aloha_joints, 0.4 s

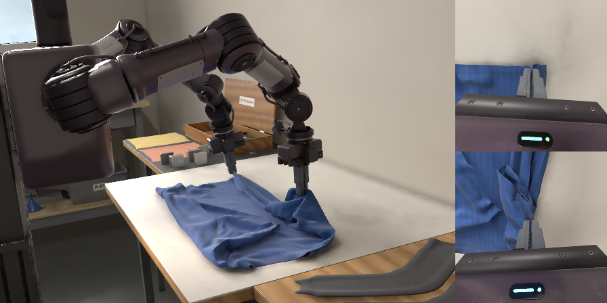R joints 106 2 -128 63 -63 31 -133, 590 -43 906, 0 0 -100, 96 29 0, 2. L joints -60 138 22 83 -38 20 37, 567 401 862, 15 1 -99, 99 -7 15, 3. Torso joints 711. Base. Camera 9 -1168 1307, 32 92 -22, 94 -34 -8
[-1.051, 2.407, 0.390, 1.451, -0.669, 0.355, 0.654, 0.03, 1.854, 0.027, -2.227, 1.098, -1.097, 0.534, -2.326, 0.02, 0.711, 0.000, 0.000, 0.000]

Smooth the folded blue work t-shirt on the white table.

[-1.051, 2.407, 0.390, 1.451, -0.669, 0.355, 0.654, 0.05, 1.874, 0.023, -2.225, 1.070, -1.119, 0.562, -2.319, 0.00, 0.711, 0.000, 0.000, 0.000]
